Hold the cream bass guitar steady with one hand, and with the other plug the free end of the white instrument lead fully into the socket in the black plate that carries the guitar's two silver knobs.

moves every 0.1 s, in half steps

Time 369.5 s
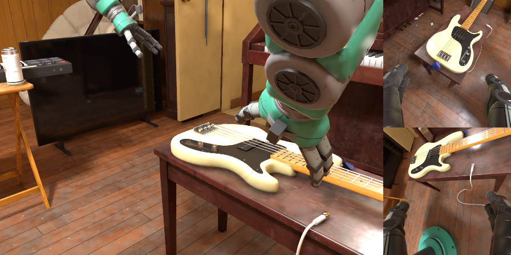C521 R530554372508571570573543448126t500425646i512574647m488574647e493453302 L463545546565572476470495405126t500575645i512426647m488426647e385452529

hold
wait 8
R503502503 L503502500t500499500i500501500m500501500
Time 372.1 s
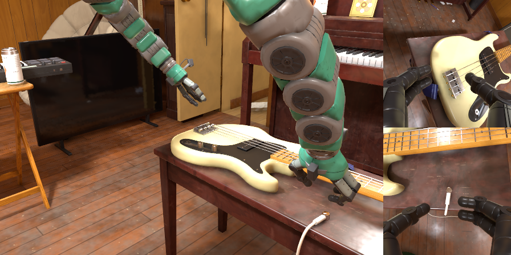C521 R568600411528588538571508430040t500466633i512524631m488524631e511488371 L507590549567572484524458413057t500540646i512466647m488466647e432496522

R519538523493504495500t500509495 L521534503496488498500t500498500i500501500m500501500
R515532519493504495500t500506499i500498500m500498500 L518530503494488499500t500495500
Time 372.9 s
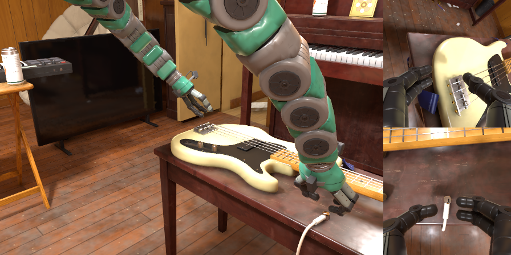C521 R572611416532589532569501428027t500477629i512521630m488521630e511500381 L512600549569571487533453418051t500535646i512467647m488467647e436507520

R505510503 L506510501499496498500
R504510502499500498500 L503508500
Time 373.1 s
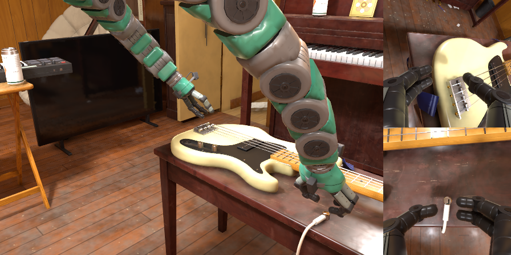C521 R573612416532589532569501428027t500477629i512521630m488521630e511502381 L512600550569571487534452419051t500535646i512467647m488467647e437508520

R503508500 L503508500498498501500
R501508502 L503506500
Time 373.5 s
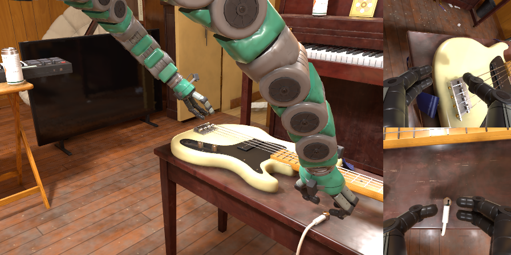C521 R573613417533589532569500428027t500477629i512521630m488521630e510503382 L512602549569571487535452420051t500535646i512467647m488467647e437509520

R500502500
hold
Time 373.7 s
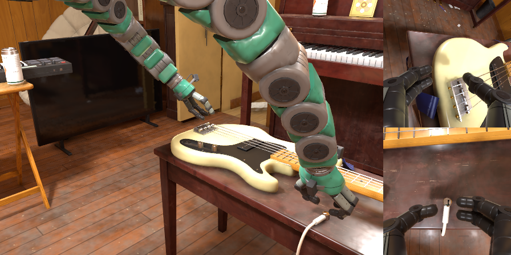C521 R573613417533589532569500428027t500477629i512521630m488521630e510504382 L513602549570571487535451420051t500535646i512467647m488467647e437510520

hold
hold
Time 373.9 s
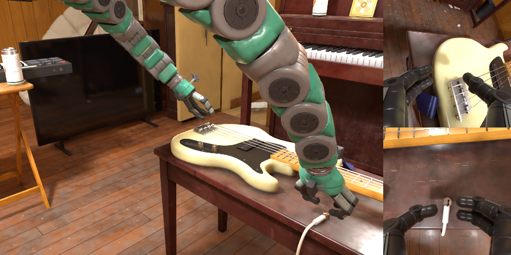C521 R573613417533589532569500428027t500477629i512521630m488521630e510504382 L513602549570571487535451420051t500535646i512467647m488467647e437510520

R503502500
R504506502500502500500
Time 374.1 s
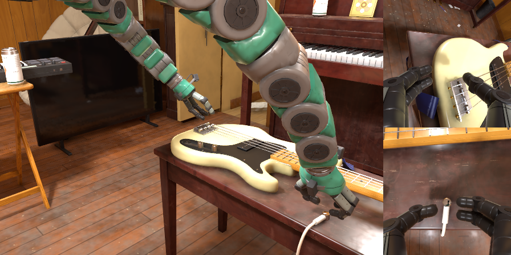C521 R574614417533589532569500428027t500477629i512521630m488521630e510504382 L513602549570571487535451420051t500535646i512467647m488467647e437510520

R504510505
R501512504
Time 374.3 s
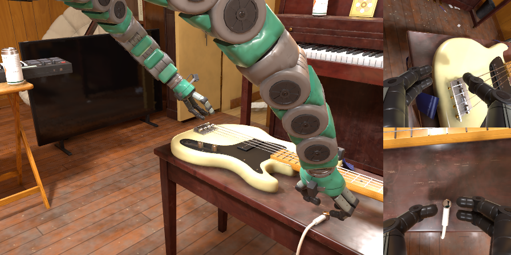C521 R574614417533589531569500427027t500477629i512521630m488521630e510505383 L513602549570571488535451420051t500535646i512467647m488467647e437510520

R500512500500502500500
R500510500
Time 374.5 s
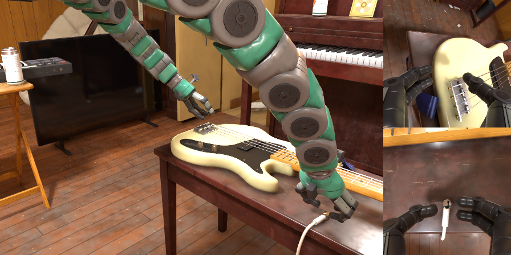C521 R574616417533589531568500427027t500477629i512521630m488521630e510507383 L513602549570571487535451420051t500535646i512467647m488467647e437510520

R500510500
R498510501
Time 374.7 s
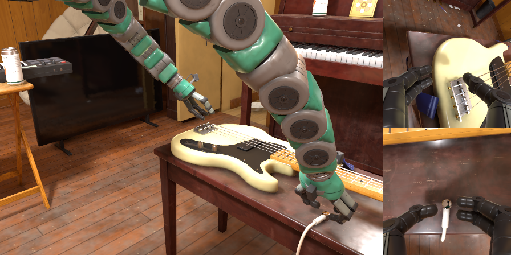C521 R574617417533589531568500427027t500477629i512521630m488521630e510508383 L513602549570571488535451420051t500535646i512467647m488467647e437510520

R500510500500502500500
R501512502
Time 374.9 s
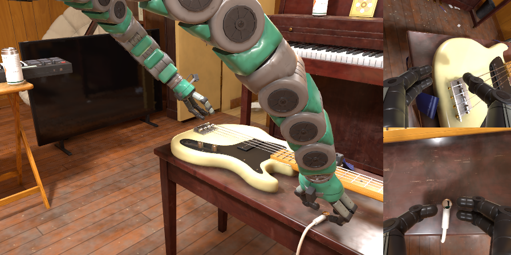C521 R574618417533589531568500426027t500477629i512521630m488521630e510509384 L513602549570571487535451420051t500535646i512467647m488467647e437510520

R500512500
R500512500
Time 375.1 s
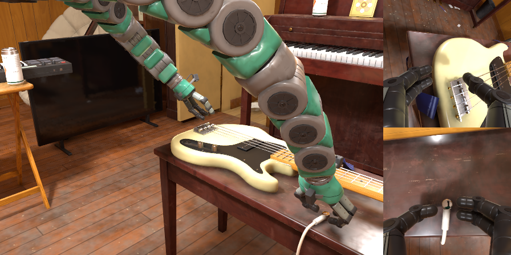C521 R574620417533589531567500426027t500477629i512521630m488521630e510510384 L513602549570571488535451420051t500535646i512467647m488467647e437510520

R500512500
R500512500
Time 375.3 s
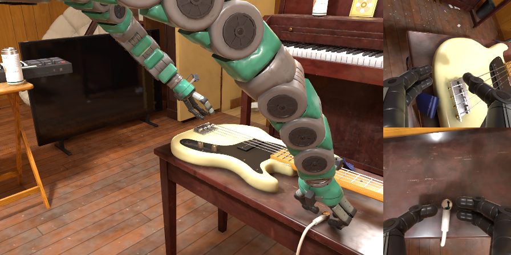C521 R574621417533589531567500426027t500477629i512521630m488521630e510511384 L513602549570571487535451420051t500535646i512467647m488467647e437510520

R500512500
R500512500
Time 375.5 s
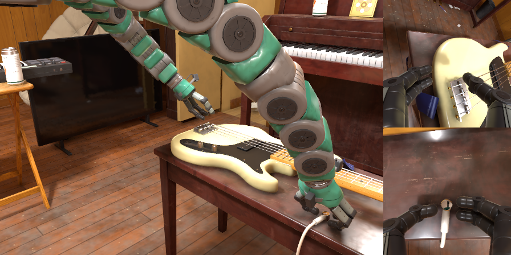C521 R574621417534589531567500426027t500477629i512521630m488521629e510512384 L513602549570571487535451420051t500535646i512467647m488467647e437510520

R500514500m500501501
R498498501
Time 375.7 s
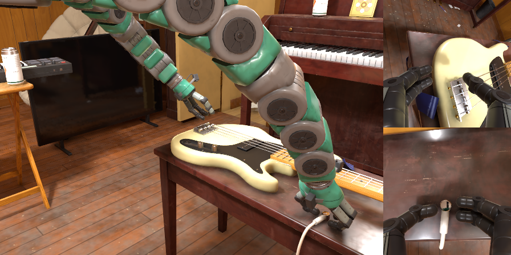C521 R574622417534589530567500426026t500477630i512521630m488520628e510513384 L513602549570571487535451420051t500535646i512467647m488467647e437510520

Rm500502503
Rm500502503
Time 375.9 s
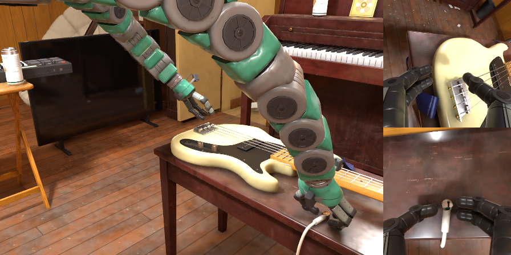C521 R574621417533589531567500426027t500477629i512521630m488521630e510512384 L513602550570571487535451420051t500535646i512467647m488467647e437510520

Rm500500501
hold
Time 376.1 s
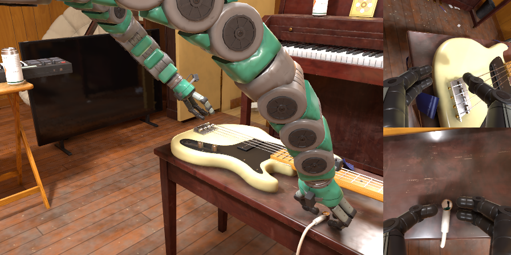C521 R574621417533589531567500426027t500477629i512521630m488521630e510512384 L513602550570571488535451420051t500535646i512467647m488467647e437510520

hold
Rt500505500i500495500m500495500
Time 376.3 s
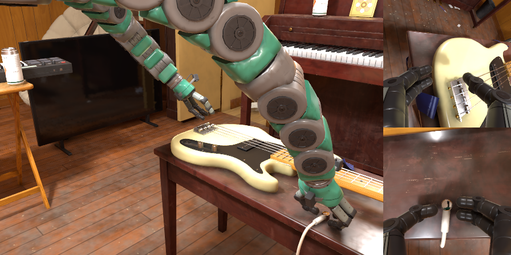C521 R574621417533589531567500426026t500478629i512521630m488521630e510512384 L513602549570571487535451420051t500535646i512467647m488467647e437510520

hold
Ri500495500m500495500
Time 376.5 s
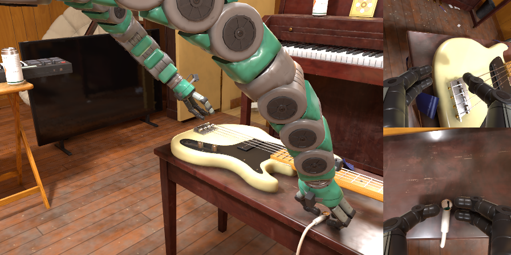C521 R574621417533589531567500426019t500481629i512518631m488517630e510512384 L513602549570571487535451420051t500535646i512467647m488467647e437510520

R500502500t500503500i500495500m500495500
Rt500503500i500495500m500496500
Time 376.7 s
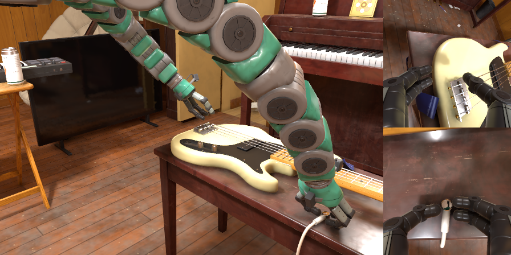C521 R574621417533589531567500426015t500483630i512515631m488515630e510512384 L513602549570571487535451420051t500535646i512467647m488467647e437510520

Ri500495500m500496501
Rt500503500i500495500m500496501
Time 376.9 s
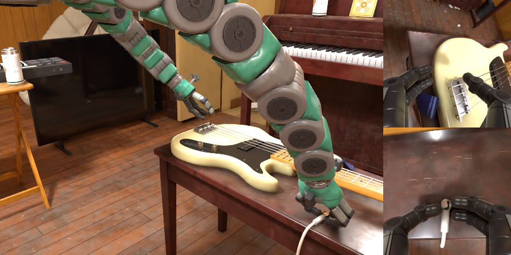C521 R574621417533589531567500426012t500484630i512513631m488513630e510512384 L513602549570571487535451420051t500535646i512467647m488467647e437510520

Rt500499500i500501500m500496501
Ri500501500m500495501
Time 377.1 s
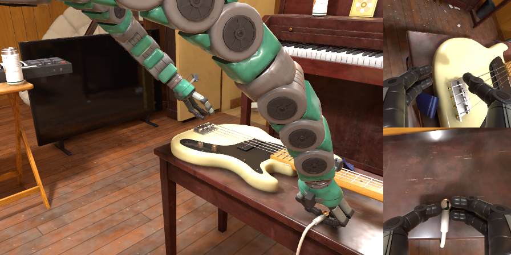C521 R574621417533589531567500426011t500484630i512513631m488511630e510512384 L513602549570571487535451420051t500535646i512467647m488467647e437510520

Rm500495500
Rm500498500
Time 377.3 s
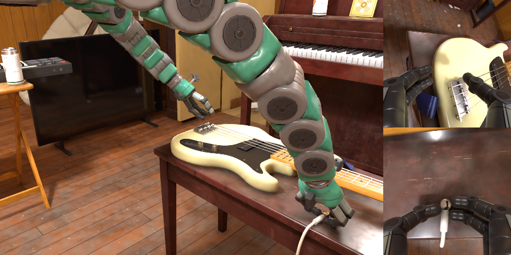C521 R574621417533589531567500426011t500483630i512514631m488509631e510512384 L513602549570571487535451420051t500535646i512467647m488467647e437510520

Rt500506497i500496498m500498498
Rt500511494i500492495m500495496
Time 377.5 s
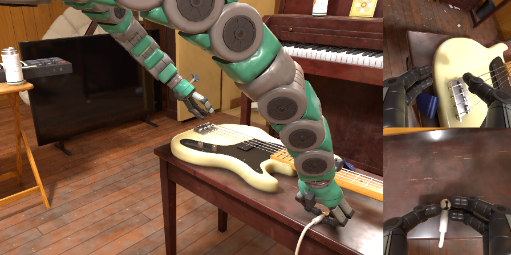C521 R574621417533589531568500426009t500484629i512513631m488509630e510512384 L513602549570571487535451420051t500535646i512467647m488467647e437510520

Rt500514492i500489494m500492495
R500500500t500509495i500492496m500495497
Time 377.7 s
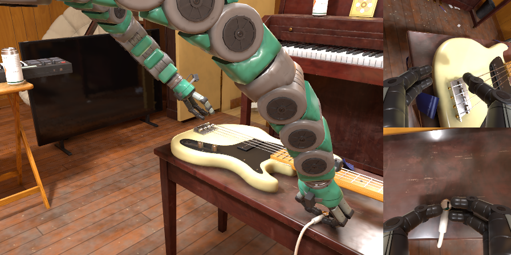C521 R574621417533589531568500426008t500485629i512513630m488508629e510512384 L513602550570571488535451420051t500535646i512467647m488467647e437510520

Rm500495498
hold
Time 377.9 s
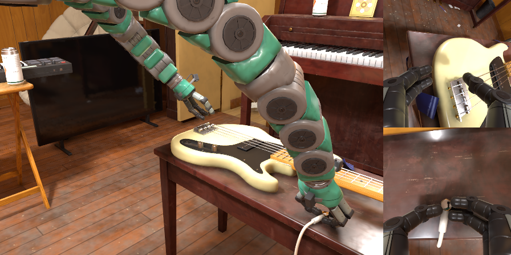C521 R574621417533589531567500426008t500485629i512513630m488508629e510512384 L513602549570571487535451420051t500535646i512467647m488467647e437510520

hold
R498474501 L506510501
